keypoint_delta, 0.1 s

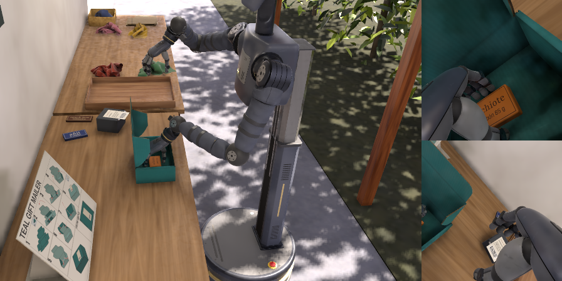R -203 696 1688, 0 100 0, -90 0 -43, 71, tips 15 6 125, 21 92 126, 4 93 125, -13 94 121, -28 95 107. L -202 1042 1471, 0 100 0, 98 0 18, 65, tips 15 -5 125, 21 -86 126, 4 -86 126, -13 -86 122, -28 -86 109. Base. Camera 1062, 3 53 85, 100 -5 0

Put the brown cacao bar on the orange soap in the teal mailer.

R500500500504500502496500498t500495499i500500500m500500499r500500500l500500500 L500500500505500501496500499t500502500i500498500m500497500r500497500l500496499
